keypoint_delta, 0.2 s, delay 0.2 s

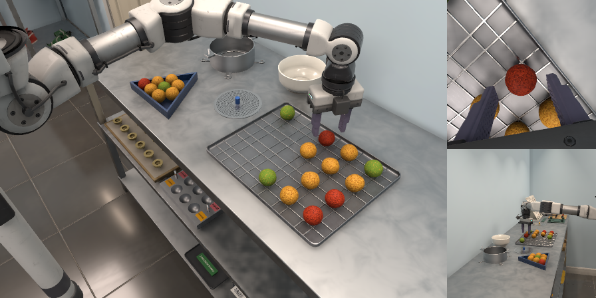R 220 598 680, 0 100 1, 98 0 17, 57. Base. Camera 1495, -4 69 72, 100 6 0

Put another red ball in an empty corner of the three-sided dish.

R499526500517500502486499497 B500500500
